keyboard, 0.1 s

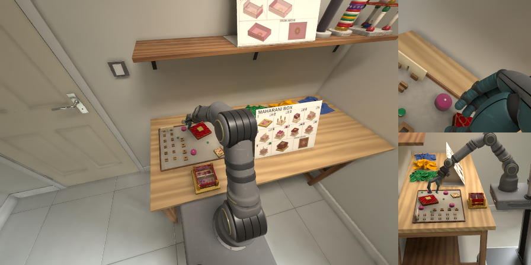R -68 586 578, -24 97 -4, -23 -2 97, 23, tips 13 22 104, 18 57 106, 4 57 105. Base. Camera 715, 0 75 67, 100 0 0

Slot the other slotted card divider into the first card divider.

> a21 f9 w12 k1 j1
